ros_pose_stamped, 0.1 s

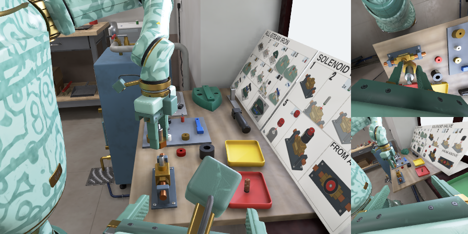R 435 -249 236, 17 92 -36, 98 -20 -4, 110. L 373 92 129, -1 0 -100, 44 90 0, 35. Camera 421 -467 465, -1 90 -45, 100 -1 -5
right_pose: {position: {x: 0.4347, y: -0.2488, z: 0.2357}, orientation: {x: -0.646, y: -0.514, z: -0.427, w: 0.369}}
right_gripper: {position: 0.1100}
left_pose: {position: {x: 0.3734, y: 0.0919, z: 0.1295}, orientation: {x: -0.227, y: -0.974, z: -0.001, w: 0.007}}
left_gripper: {position: 0.0352}

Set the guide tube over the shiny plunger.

right_pose: {position: {x: 0.4345, y: -0.2486, z: 0.2359}, orientation: {x: -0.646, y: -0.514, z: -0.427, w: 0.369}}
left_pose: {position: {x: 0.3775, y: 0.0727, z: 0.1187}, orientation: {x: -0.153, y: -0.988, z: 0.002, w: 0.004}}
left_gripper: {position: 0.0251}
